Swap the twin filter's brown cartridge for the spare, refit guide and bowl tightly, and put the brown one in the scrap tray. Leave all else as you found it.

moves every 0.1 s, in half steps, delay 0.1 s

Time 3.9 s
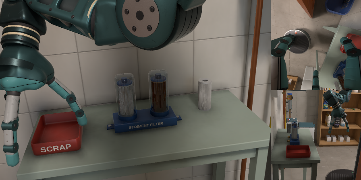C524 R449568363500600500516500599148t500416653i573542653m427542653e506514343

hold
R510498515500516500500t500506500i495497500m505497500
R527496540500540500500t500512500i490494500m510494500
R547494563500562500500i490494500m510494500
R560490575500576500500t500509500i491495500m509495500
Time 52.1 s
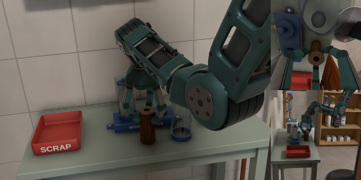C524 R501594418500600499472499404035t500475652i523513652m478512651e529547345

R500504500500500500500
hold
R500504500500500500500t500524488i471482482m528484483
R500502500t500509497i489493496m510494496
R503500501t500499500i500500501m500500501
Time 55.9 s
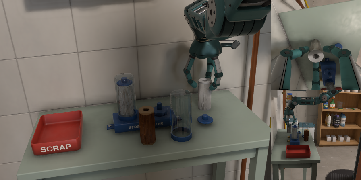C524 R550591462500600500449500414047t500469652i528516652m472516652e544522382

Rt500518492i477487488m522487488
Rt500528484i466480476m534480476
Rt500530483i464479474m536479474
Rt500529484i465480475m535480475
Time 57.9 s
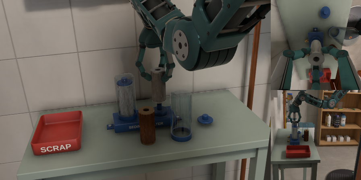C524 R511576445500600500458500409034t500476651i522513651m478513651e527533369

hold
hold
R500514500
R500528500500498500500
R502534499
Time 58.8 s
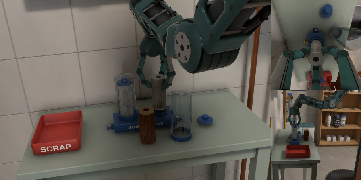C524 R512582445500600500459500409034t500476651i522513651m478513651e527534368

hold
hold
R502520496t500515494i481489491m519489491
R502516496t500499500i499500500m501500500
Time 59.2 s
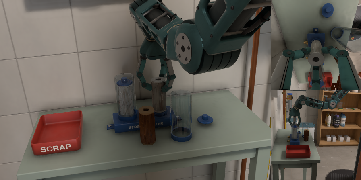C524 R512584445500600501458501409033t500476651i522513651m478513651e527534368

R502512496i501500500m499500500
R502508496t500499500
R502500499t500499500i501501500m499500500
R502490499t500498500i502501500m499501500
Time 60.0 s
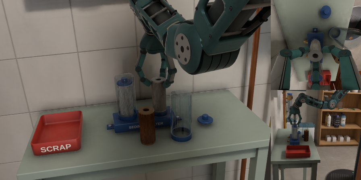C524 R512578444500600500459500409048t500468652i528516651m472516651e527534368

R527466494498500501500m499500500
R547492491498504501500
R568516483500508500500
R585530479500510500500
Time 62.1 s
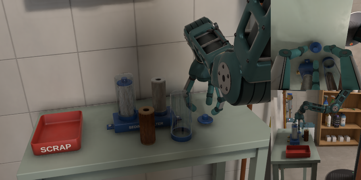C524 R545599437500600500452500412052t500465653i529517652m470517652e543545356

R501536502t500512500i490494500m510494500
R501530502t500512500i490494500m510494500
R500518500t500512500i490494500m510494500
Rt500505500i491495500m510494500
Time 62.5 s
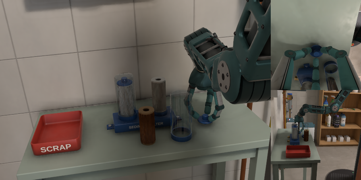C524 R545606438500600500452500412029t500478653i520512652m479512652e543544357

Rt500503500i496498500m499500500
Rt500504498i497498498m504497498
Rt500507497i494497496m506496496
Rt500508497i493496496m509495496
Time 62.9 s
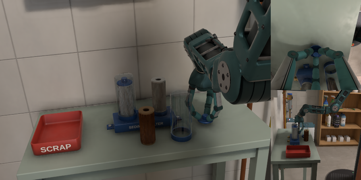C524 R545607437500600500452500412018t500484652i514508652m484509652e543544356

Rt500507497i492496496m508495496
Rt500507497i492495496m508496496
Rt500507497i491495496m509495496
Rt500508496i490494495m510495495
R501496502t500509496i489494494m511494494
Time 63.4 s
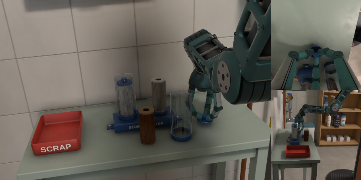C524 R545607437500600500452500412013t500486651i513508651m486508651e543544356

R501474502500502500500t500510495i488493493m512493493
R500446500
R499422498500504500500t500511494i486492492m514493492
R496408501500506500500
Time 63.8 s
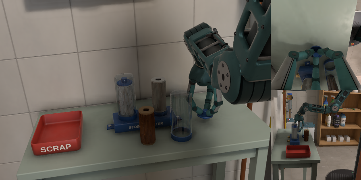C524 R545601438500600500451500413013t500486651i513507651m486508651e543544356

R482406505t500513494i484491491m516491491
R465414509t500513493i483490490m517491490
R445426515498498501500t500514493i482490489m518490489
R428440519498494501500t500513493i483490490m517491490
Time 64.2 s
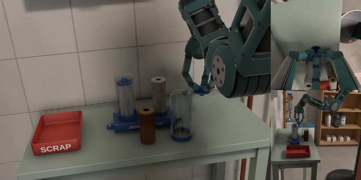C524 R541581438500600501449501414012t500487651i512507651m487508651e541542360

R415452521499492498500t500510495i487492493m514493493
R412462520499490498500m514493493
R417470519500490500500i487492492m514493492
R427480517499492503500m514493492
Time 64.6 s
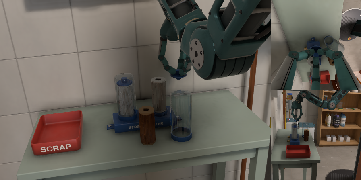C524 R524570442501600500454500411012t500487651i513507651m487508651e532536367

R450498512499494503500
R472514509500496500500
R488512503
hold
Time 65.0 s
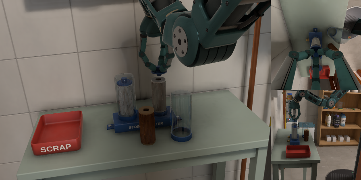C524 R513568445500600500458500409012t500487651i513507651m487508651e526531370

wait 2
Rm514493492
Rm514493492
Rm514493492
Rm514493492
R500502500m514493492
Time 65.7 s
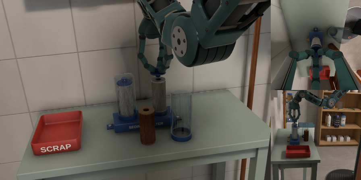C524 R512569445500600500458500409012t500487651i513507651m487508651e526531370

R502508499m515493492
R502516499m515494492
R500518500m515494492
R500518500m515494492
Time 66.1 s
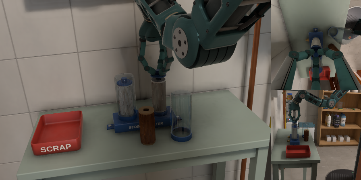C524 R512572445500600500458500409012t500487651i513507651m487508651e527532370

R500518500m515494492
R502518499m515494492
Rm515494492
Rt500512494i484491491m517492490
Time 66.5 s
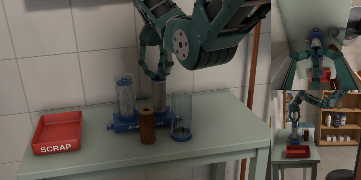C524 R512574445500600501458501409012t500487651i513507651m487508651e527533369

Rt500514493i482490489m519491489
Rt500516492i480488487m522490487
Rt500512494i485491491m517492491
Rt500504498i495497497m506497497
R500508500t500499500i501500500m499500500
R500506500t500498500i501501500m499501500
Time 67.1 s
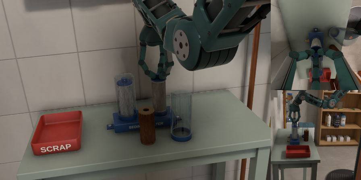C524 R512574445500600501458501409012t500487651i513507651m487508651e527533369

R500504500t500498500i501501500m498501500
R500502500t500497500i502501500m498501500
R501498497t500492501i506503501m494503501
R504480492500498500500t500484501i513507501m487507501
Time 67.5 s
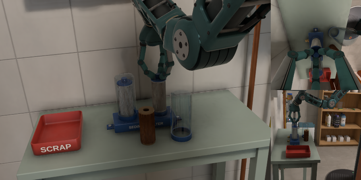C524 R512574445500600500458500409018t500484651i515509651m484509651e527533369

R511464481500494500500t500480501i516509501m484509501
R523468458500492500500t500481501i517510501m483510501
R536482435500490500500t500483501i516509501m484509501
R546498421500490500500t500489500m490506500
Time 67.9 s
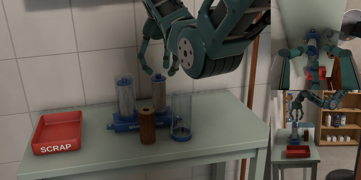C524 R514569440500600500461500408053t500465652i529517652m470517652e528536366

R545512420498490501500
R536522435498492501500
R523524458
R511516481
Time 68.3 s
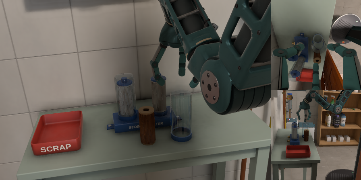C524 R524571424499600501468500405075t500454652i540523653m460523652e535546352

R502506496499500498500
hold
hold
hold
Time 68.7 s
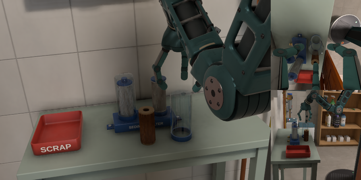C524 R525573422500600500468500405076t500454652i540523653m460523652e536547350

R500528500t500503500i497498500m502499500
R499554503t500508500i492496500m507496500
R498560501t500512500i489494500m510494500
R500548500t500511500m510494500
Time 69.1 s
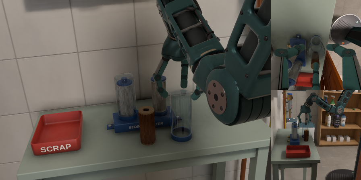C524 R525580422500600500468500405067t500458652i536521653m463521652e537548348

R500528500t500506499i492495498m508495499
Rt500512496i482490493m517490494
R500504500t500521491i471483485m528484486
Rt500524490i469482483m530483484
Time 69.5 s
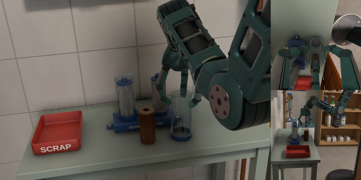C524 R525585422500600500468500405053t500466652i530517652m469518652e538549346

Rt500523491i470483484m530483485
Ri470483485
Rt500522491
R500492500e500492500
R500474500e500474500
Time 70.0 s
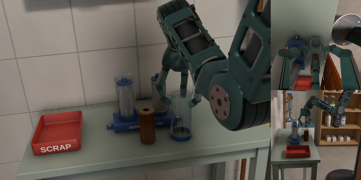C524 R525585422500600500468500405052t500467651i529517651m470517651e538549346

R500458500e501460502
R500448500e499456503
R500448500e499458503
R500454500e499458503
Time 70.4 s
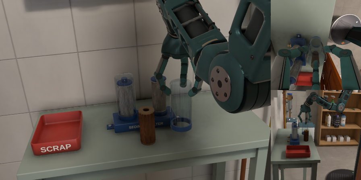C524 R525575422500600500468500405052t500467651i529517651m470517651e538542346

R500470500e501460497
R500486500e501476497
R500498500
hold
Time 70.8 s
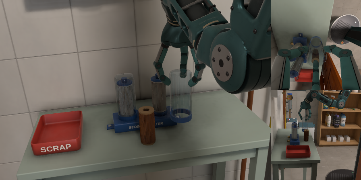C524 R525570422500600500468500405052t500467651i529517651m470517651e538534346

hold
hold
R500474500500496500500
R501448502500492500500
R497426507500486500500
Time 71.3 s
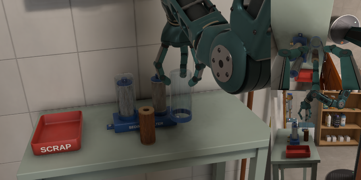C524 R525570422500600500469500405052t500467651i529517651m470517651e537534346

R493414512500482500500
R488414522498478501500
R482424534498476501500
R475442546500476500500
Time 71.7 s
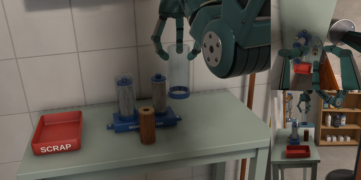C524 R523551425500600500482500402052t500467651i529517651m470517651e536530354

R470462556500478500500
R464478565500478500500
R462490566500480500500
R468500553501486502500
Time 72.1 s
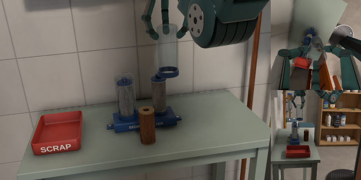C524 R517542437500600500500500400052t500467651i529517651m470517651e532521367

R480508535501492502500
R491508516
R498502504
hold
